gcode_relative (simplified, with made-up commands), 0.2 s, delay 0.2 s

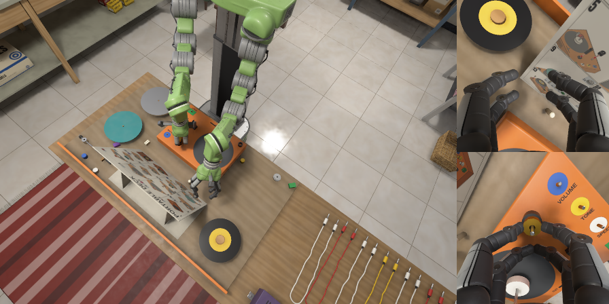R 524 166 108, 0 -1 -100, -76 -65 0, 20, tips 18 -18 147, 18 18 146, -18 7 142, -18 -5 142. L 661 411 133, 47 17 -87, 60 -78 17, 42, tips 18 29 146, 18 -29 146, -18 -30 147, -18 30 147. Base. Camera 876 588 1114, -39 -20 -90, -61 78 10

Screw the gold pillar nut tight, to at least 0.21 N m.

T1 G91 G1 X7.6 Y-0.2 Z0.0 A-0.1 B-0.3 C-24.7 S5.6
T2 G91 G1 X0.3 Y-0.1 Z-0.2 A0.0 B0.0 C0.0 S42.4
